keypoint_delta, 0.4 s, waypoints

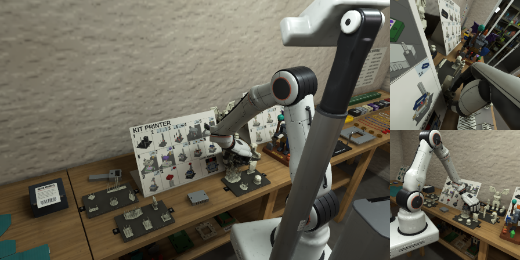R 232 818 1091, -4 98 17, 86 -5 51, 13, tips 21 42 177, 26 90 179, 6 62 106, -14 57 94, -30 56 85. Base. Camera 853, 3 51 86, 100 -6 0

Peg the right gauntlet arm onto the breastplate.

R500500499511499508488500495t500511500i501491500m500500500r500500500l500499500 B500500500
